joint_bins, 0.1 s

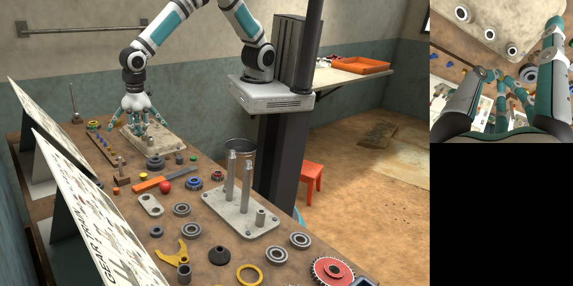R joints -22 35 96 0 49 -70, 585 219 102, 0 0 -100, -5 100 0, 7, tips 0 -12 145, 101 -33 140, 7 9 146, -7 9 146, -99 -32 140. Torso joints 652. Base. Camera 588 1258 572, -24 -86 -45, -97 25 4

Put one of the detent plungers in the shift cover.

129 124 137 128 123 127 0 128 128 128 128 128 128 128 128 128 128 128 128 131 129 130 128 128 128 128
